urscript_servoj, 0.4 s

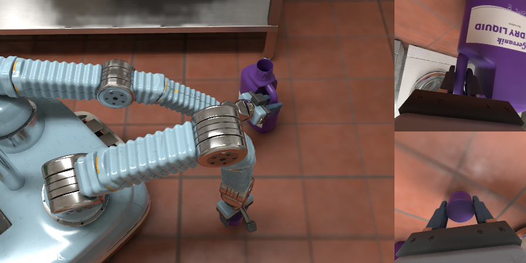R joints 26 48 -15 117 -54 6 -64, 369 -410 70, 0 0 -100, -99 14 0, 57. L joints -40 105 -11 34 -102 30 115, 704 -266 162, 87 -17 -46, 19 98 0, 26. Torso joints 26. Camera 5 -682 1341, 33 38 -86, 72 -70 -3
servoj([0.4622, 0.8454, -0.2679, 2.0424, -0.9454, 0.1000, -1.1155]) # right
rq_move(100) # right
servoj([-0.7055, 1.8276, -0.1922, 0.5988, -1.7763, 0.5282, 2.0064]) # left
rq_move(183) # left
set_torso([0.026])

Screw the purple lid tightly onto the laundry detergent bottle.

servoj([0.6388, 0.5182, 0.0450, 2.1551, -0.8827, 0.4043, -1.4606]) # right
rq_move(126) # right
servoj([-0.7055, 1.8274, -0.1902, 0.5981, -1.7739, 0.5269, 2.0019]) # left
rq_move(255) # left
